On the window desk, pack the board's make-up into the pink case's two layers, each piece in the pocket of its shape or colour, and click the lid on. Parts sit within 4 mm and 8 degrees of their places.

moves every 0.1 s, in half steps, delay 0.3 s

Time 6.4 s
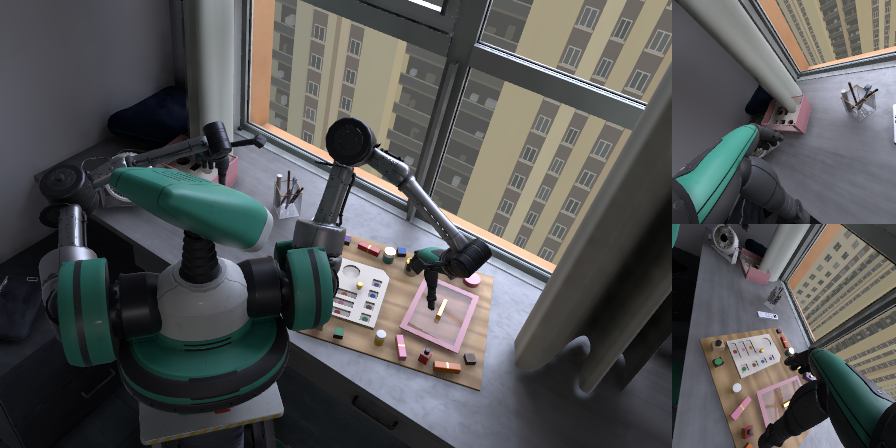C542 R580739469501600500471500596096t515488623i521606624m504606625r487607622l472604602e529662490 L453737545500600500529500404096t515512623i521394624m504394625r487393622l472396602e385707484

hold
Rm500498500
Ri498500500m500481499r500489501l500498501
Ri496500500m500456485r500458494l502476507
Ri495500500m502445462r502437467l506446496
Rm502459456r503449447l507439468
Ri498500500m502482469r502476457l505461455
Rl501489465
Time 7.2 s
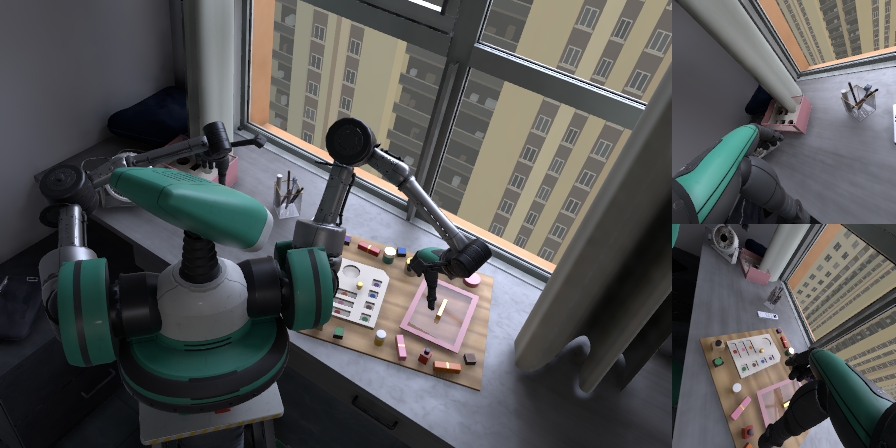C542 R580739469501600500471500596080t515488623i517606624m504561609r488563614l474577609e529662490 L453737545500600500529500404096t515512623i521394624m504394625r487393622l472396602e385707484

Rm500499494r500500496l500501484
Rm500500495r500500498l500501494
R500496500r500501495l501500497 L500494500
R500484498e504494506 L500482498e506508500
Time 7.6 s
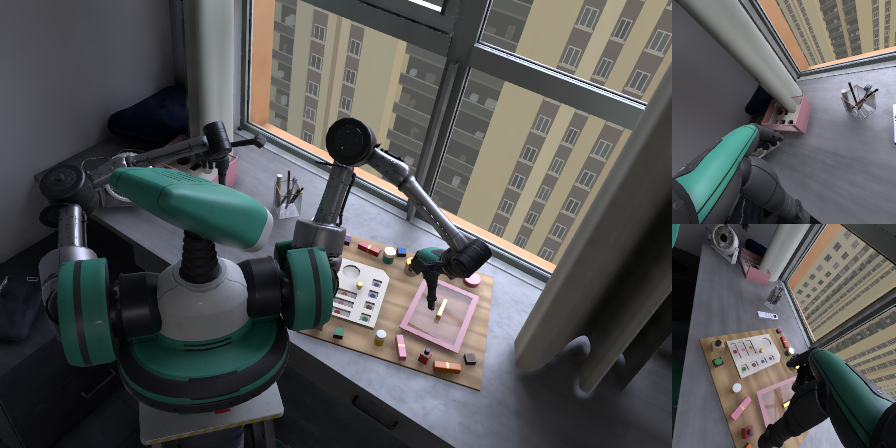C542 R580739469501600500471500596071t515488623i516605624m506543578r490539571l478539563e529662490 L453737545500600500529500404096t515512623i521394624m504394625r487393622l472396602e385707484

R500470498r500500498e505482508 L500466498502500500500e512506501
R502456496502500500500r500500499e506468506 L502452498e514496497
R500448496e500466504 L502444496e516486495
R500448498e498466504 L500448496e516482495
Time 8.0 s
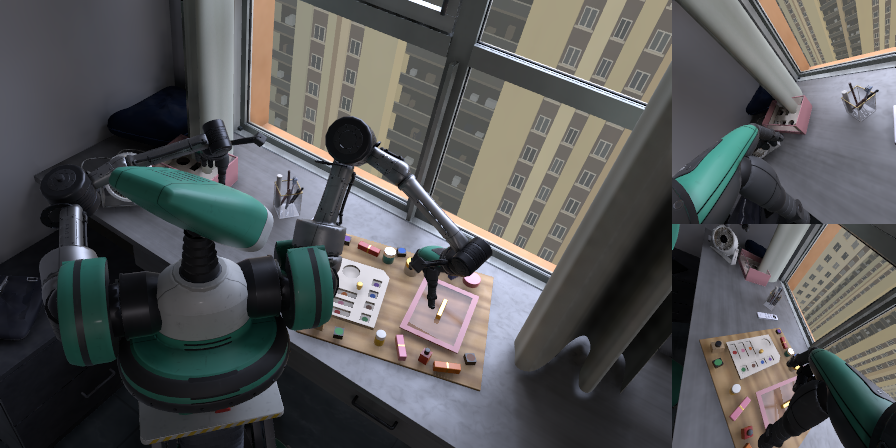C542 R580736469501600500471500596072t515488623i516605624m506544574r490540566l479539560e529661491 L453734545500600500529500404096t515512623i521394624m504394625r487393622l472396602e386708484

R500452500e496464502 L500452500e513478493
R498458502e498462500 L500460502e511474493
R500460500e498462500 L500462502e511474493
R500458500e498462500 L500460500e511474493
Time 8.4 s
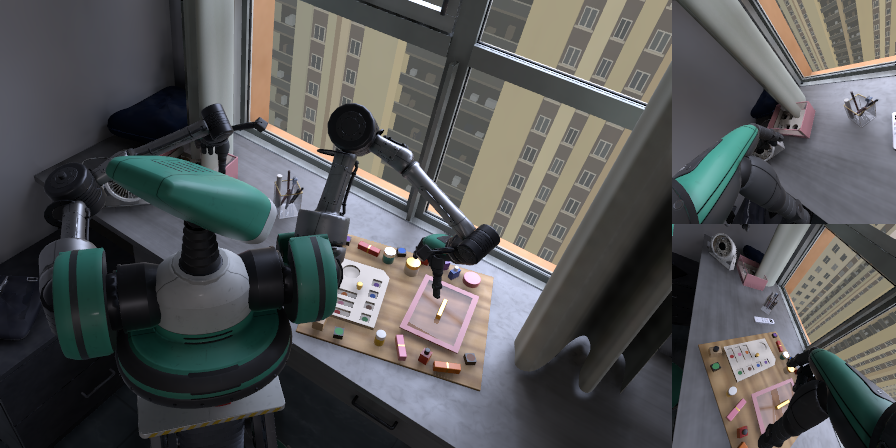C542 R580726468501600501471499596072t515488623i516605624m506544574r490540566l479539560e529654492 L453723545500600500529500404096t515512623i521394624m504394625r487393622l472396602e389704483

R500458500e498462500 L500460500e511474493
R500456500e496462502 L500458500e513474493
R500456500e496462502 L500458500e512474495
R500458500498500500500e498464502 L500460500e512476495
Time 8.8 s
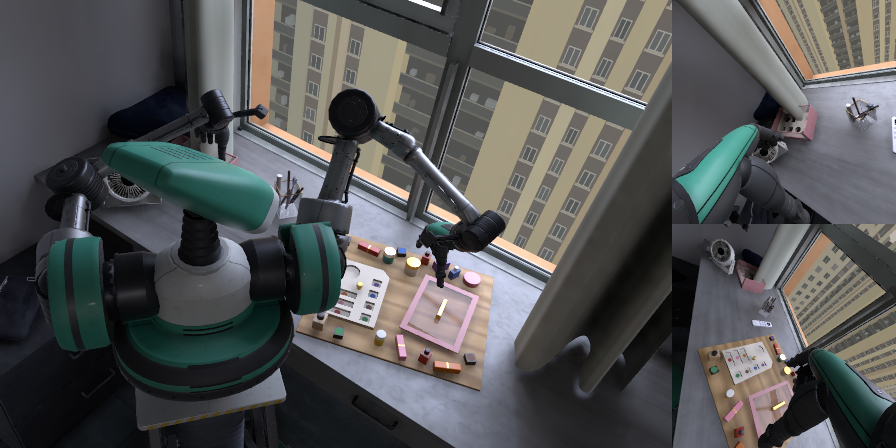C542 R580717469501600501471499596072t515488623i516605624m506544574r490540566l479539560e528646492 L453715545500600500529500404096t515512623i521394624m504394625r487393622l472396602e391699482

R500460502e498464504 L498460502e514480495
R500464502e500464506 L500466502e514484495
R498474500e504470506 L500478500e514494495
Re506488506 L500492500498500500500e512508497
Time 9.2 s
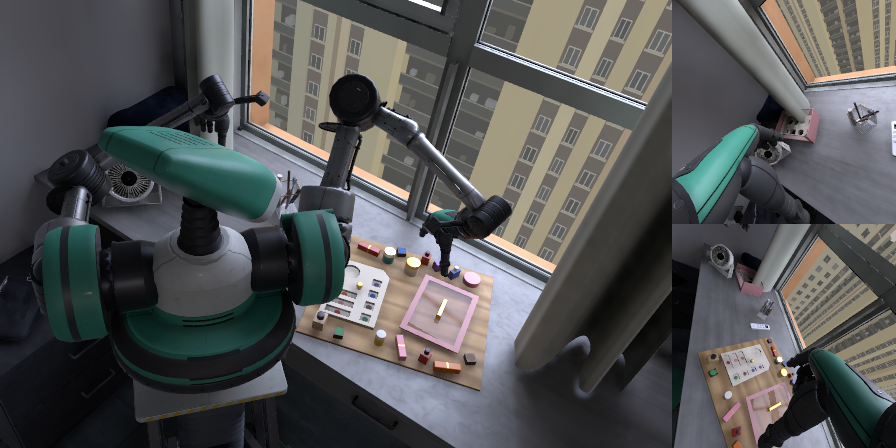C542 R580709469501600500471500596072t515488623i516605624m506544574r490540566l479539560e528639492 L453706545500600500529500404096t515512623i521394624m504394625r487393622l472396602e394694481

R500498500
hold
hold
hold
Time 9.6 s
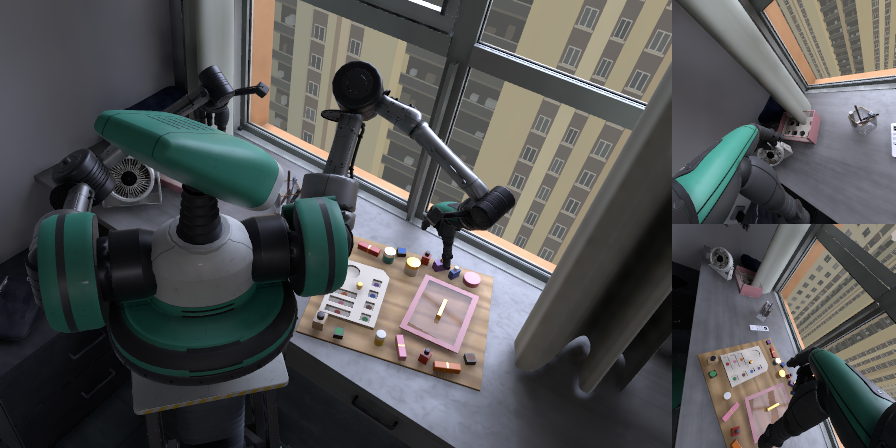C542 R580706469501600500471500596072t515488623i516605624m506544574r490540566l479539560e529635493 L453704545500600499529499404096t515512623i521394624m504394625r487393622l472396602e396694480

hold
hold
R500500498498500500500
R500500498496502500500
R500502496494502500500
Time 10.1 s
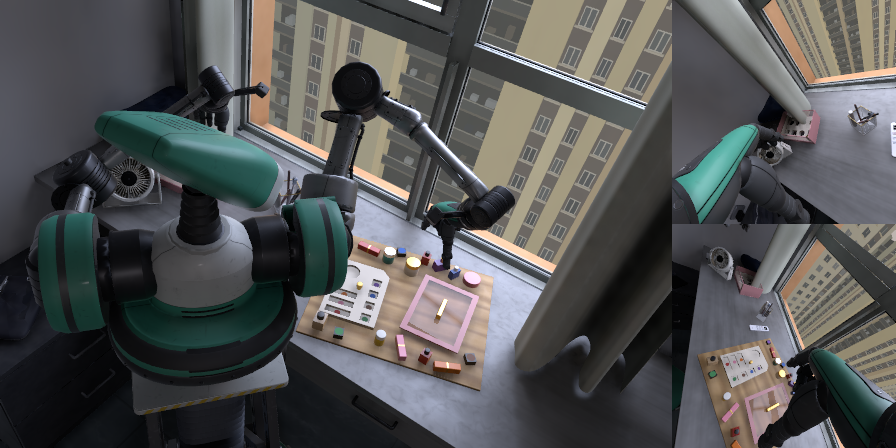C542 R580706469501600500471500596072t515488623i516605624m506544574r490540566l479539560e528635493 L453704545500600499529499404096t515512623i521394624m504394625r487393622l472396602e397694480

R501502492490502499500
R503502490488504499500
R503502488484506499500
R503504486482506497500e492526523
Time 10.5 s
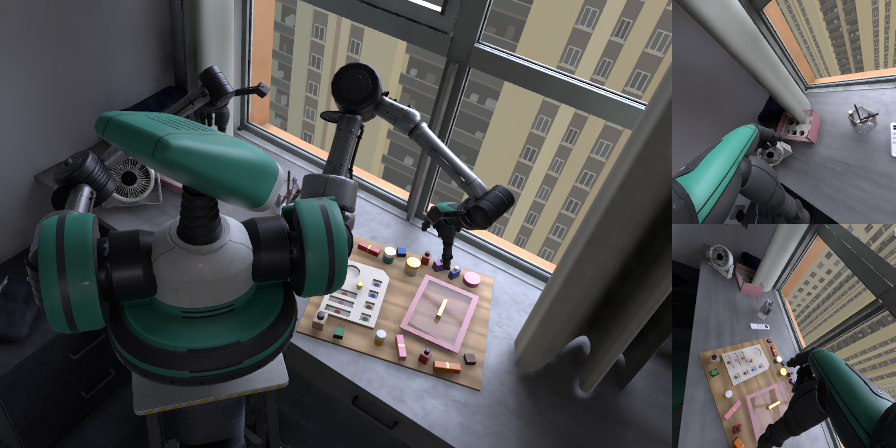C542 R580706468501600497472503596072t515488623i516605624m506544574r490540566l479539560e528636494 L453704545500600499529499404096t515512623i521394624m504394625r487393622l472396602e397694480

R503504486478506496500
R503504484476508496500
R505502482474508496500
R506502478470508496500e490542529
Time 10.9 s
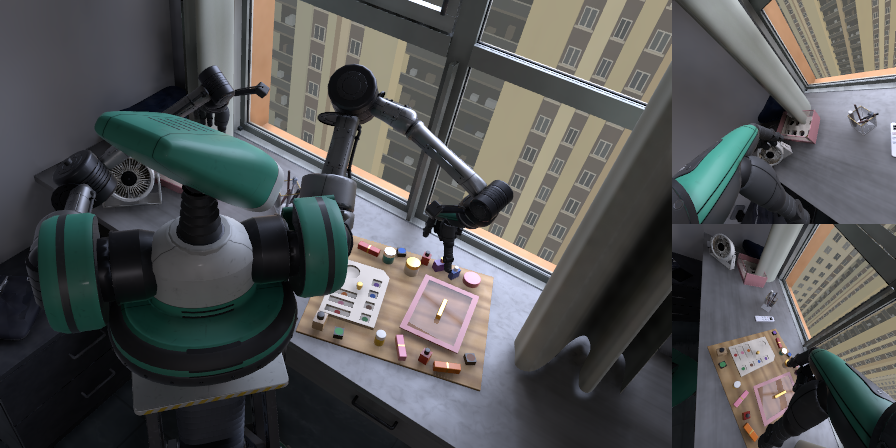C542 R581707465502599486475515596072t515488623i516605624m506544574r490540566l479539560e526641499 L453704545500600499529499404096t515512623i521394624m504394625r487393622l472396602e397694480

R506500476468510496500e490550531
R506500474466512493500e490554531
R508498473465512491500e488556529
R508496471461512491500e486560529
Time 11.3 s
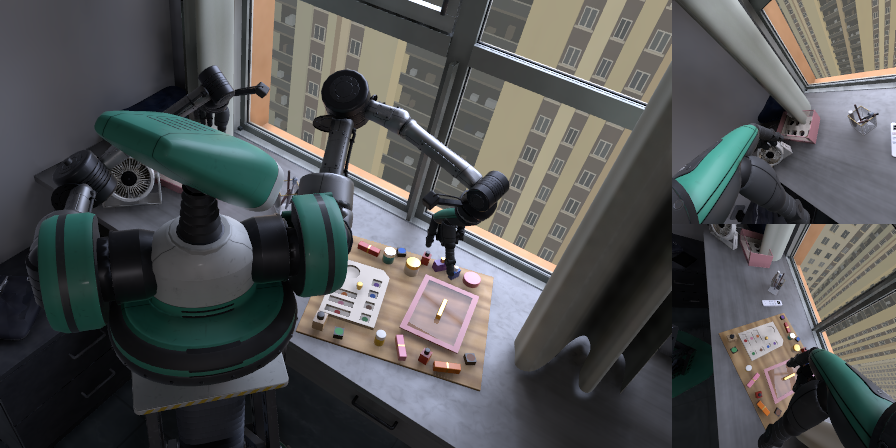C542 R582708461503594467482533592072t515488623i516605624m506544574r490540566l479539560e524649504 L453704545500600499529499404096t515512623i521394624m504394625r487393622l472396602e397694480

R508494469459514489500e486566527
R508490469457516487500e486574525
R510486469457516485500e488580523
R510482469455516482500
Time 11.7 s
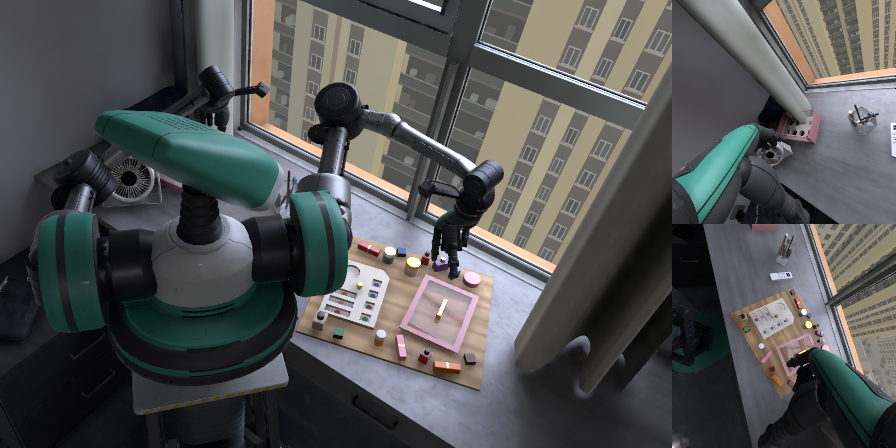C542 R584707454504582444492557582072t515488623i516605624m506544574r490540566l479539560e521661510 L453704545500600499529499404096t515512623i521394624m504394625r487393622l472396602e397694480

R512476469453516480500 L500498500
R510474469452514478500e489592509
R510470471450514476500e492600503
R510466475448514474500e492604497
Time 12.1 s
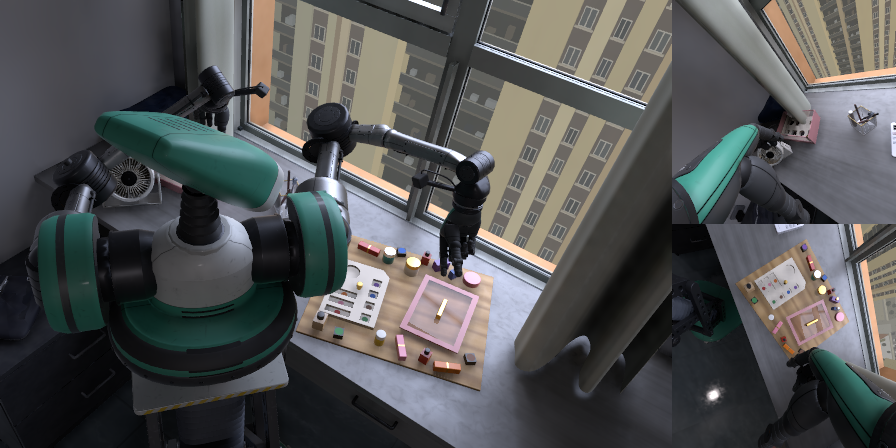C542 R586703447505561421508579561072t515488623i516606624m506544574r490540566l479539560e519677514 L453704545500600499529499404096t515512623i521394624m504394625r487393622l472396602e397694480

R510460479446514472500e493602489
R509458483446512470500e497606482
R509454485446510466500e500606472
R509452491445508464500e503608462
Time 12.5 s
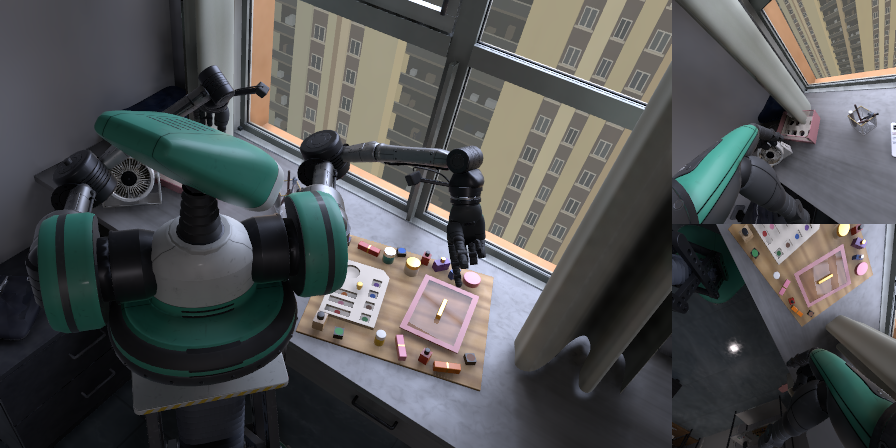C542 R588696441504529404528591529072t515488623i515606624m506544574r490540566l479539560e518697513 L453704545500600499529499404096t515512623i521394624m504394625r487393622l472396602e396694480

R506450496445506464500e506606454
R506448504443504463500e508604446
R505448510443502461500e511600437
R505448518443498459500e514596427
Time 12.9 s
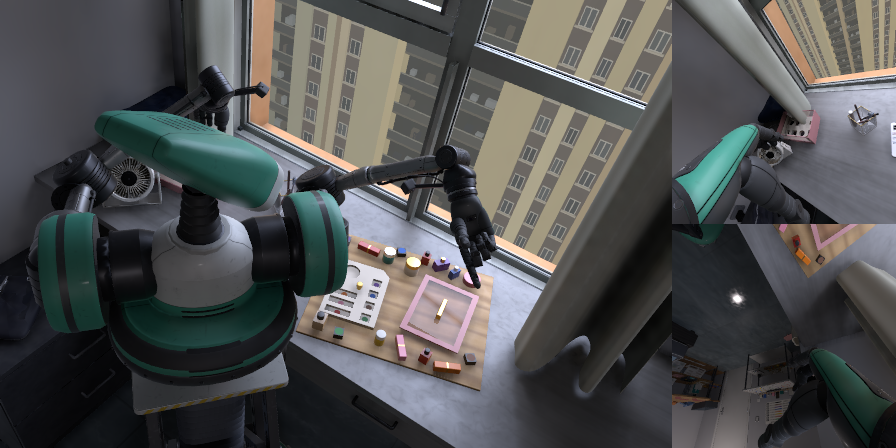C542 R590685439499491400551586492072t515488623i515606624m506544574r490540566l479539560e518718506 L453704545500600499529499404096t515512623i521394624m504394625r487393622l472396602e397694480

R504450524441494459500e514590417
R502452530441492461500e517586409
R501456536441490463500e520576401
R501462544439488463500e522568393
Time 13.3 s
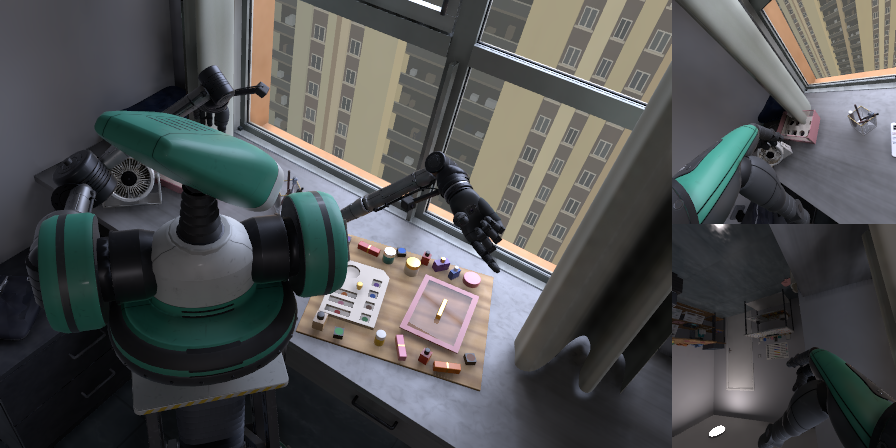C542 R590674442491455411571560463072t515488623i515606624m506544574r490540566l479539560e521737492 L453704545500600499529499404096t515512623i521394624m504394625r487393622l472396602e397694480

R500468550439484465500e523560385
R500474554438482467500
R500480558438480469500
R499490560436478473500
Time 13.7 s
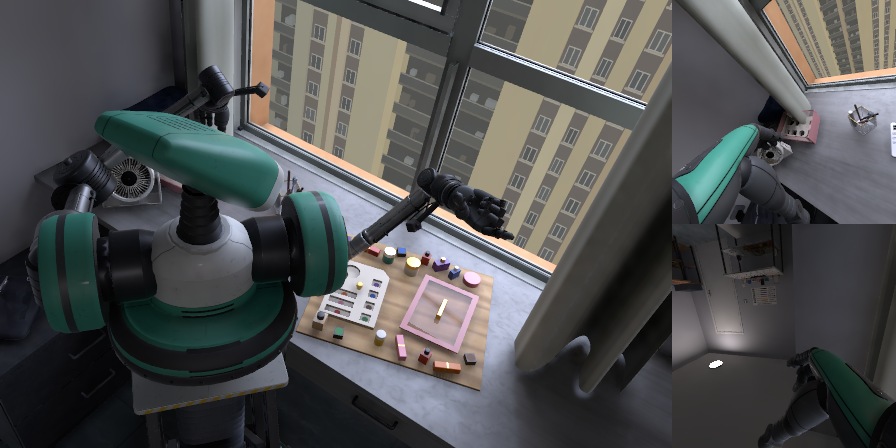C542 R590664451481426435586520452072t515488623i515606624m506544574r490540566l479539560e525751472 L453704545500600499529499404096t515512623i521394624m504394625r487393622l472396602e397694480

R499498562436476477500
R499508562435476479500
R501514562437476481500
R503524560437476485500
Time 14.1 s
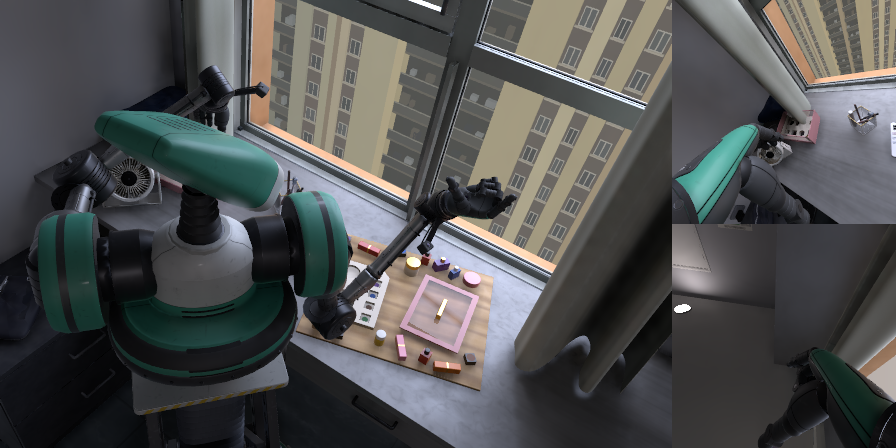C542 R590661464471410468592483466072t515488623i515606624m506544574r490540566l479539560e531757447 L453704545500600499529499404096t515512623i521394624m504394625r487393622l472396602e397694480

R487520591421494482500
R454520651397528462500
R421540696387554437500
R388572708402558418500
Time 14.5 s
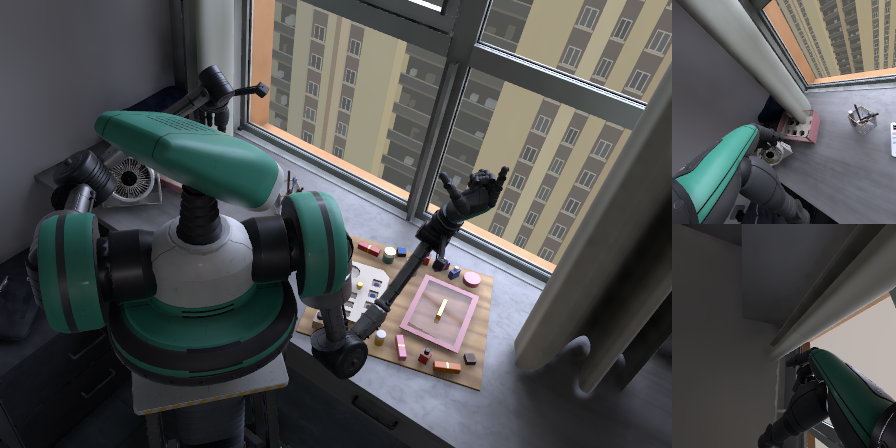C542 R589664478462407503592462494072t515488623i515606624m506544574r490540566l479539560e537753422 L453704545500600499529499404096t515512623i521394624m504394625r487393622l472396602e397694480

R365596694425550412500e562466497
R384600674441536439500e538492531
R424594659451526484500e510516557
R442590650453518512500e496526572
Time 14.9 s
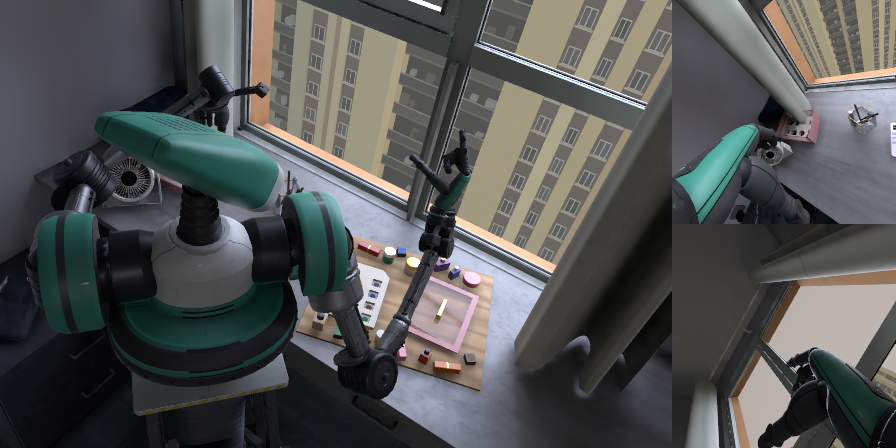C542 R571676517444456570567426507072t515488623i515606624m506544574r490540566l479539560e552744414 L453704545500600499529499404096t515512623i521394624m504394625r487393622l472396602e397694480

R431590643448510518500
R408592631445502512500
R387590616446496504500
R372588598444492494500e486514579
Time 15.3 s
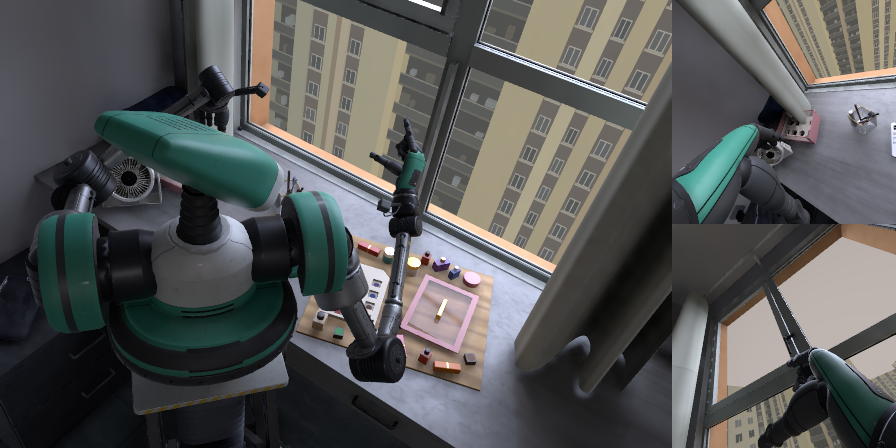C542 R555697550452490587561424524072t515488623i515606624m506544574r490540566l479539560e552748427 L453704545500600499529499404096t515512623i521394624m504394625r487393622l472396602e396694480

R362584578445486486500e484510577
R355580557447482480500e486504573
R357576537450478474500e490498571
R362572519452476470500e491494569
